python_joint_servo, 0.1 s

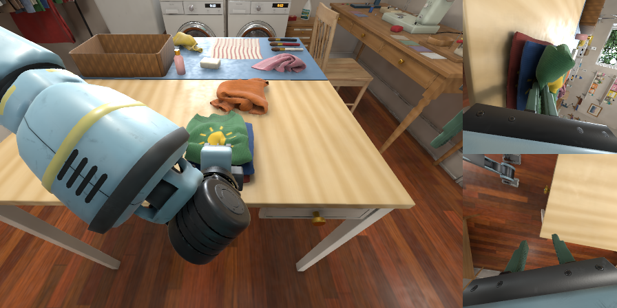R joints 150 67 -85 119 113 -109 -59, 412 -323 980, 0 -1 -100, 91 42 0, 48. L joints 149 8 -118 130 -137 92 38, 498 31 858, 86 2 -51, 51 -4 86, 6. Torso joints 274. Base. Camera 232 1 1173, 67 1 -74, 2 -100 0
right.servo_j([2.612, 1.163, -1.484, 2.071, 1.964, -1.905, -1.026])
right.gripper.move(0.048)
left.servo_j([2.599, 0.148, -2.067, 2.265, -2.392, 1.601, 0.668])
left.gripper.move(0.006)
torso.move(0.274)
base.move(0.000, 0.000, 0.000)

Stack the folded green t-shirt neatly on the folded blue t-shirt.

left.servo_j([2.600, 0.151, -2.070, 2.258, -2.397, 1.589, 0.653])
left.gripper.move(0.004)
